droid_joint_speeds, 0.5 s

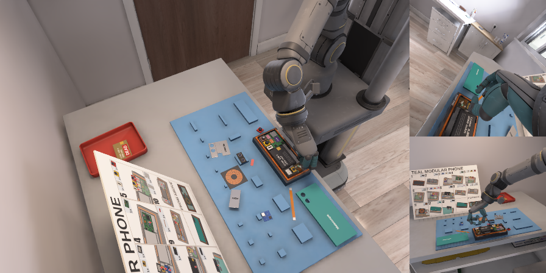R joints -12 4 18 114 42 49 -72, 340 283 891, -12 3 -99, 18 98 0, 2, tips 15 29 90, 15 51 92, 5 36 62. Torso joints 410. Base. Camera 684 509 1490, -23 -54 -81, -89 45 -4

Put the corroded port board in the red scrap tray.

[0.00, 0.12, 0.01, -0.06, -0.02, 0.08, -0.19, 0.97, 0.000, 0.000, 0.000, 0.000, 0.000, 0.000, 0.000, 0.000, 0.000, 0.000, 0.000, 0.000, 0.000]
